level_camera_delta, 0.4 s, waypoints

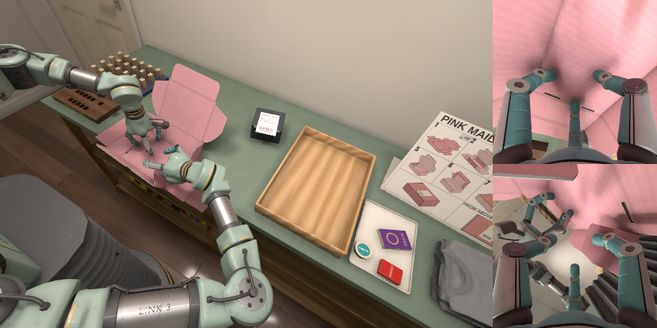R -232 597 434, -73 46 51, -41 31 -86, 62, tips 0 -39 146, 34 19 147, -34 20 146. L -319 662 562, 0 100 1, 42 1 -91, 63, tips 0 40 147, 34 -20 147, -34 -20 147. Base. Camera 680, 6 80 60, 100 -7 0

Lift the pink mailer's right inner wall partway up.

R534482484500524500501i500500500m500501501 L497512500499500500502t500500500i498501501m498495502 B500500500
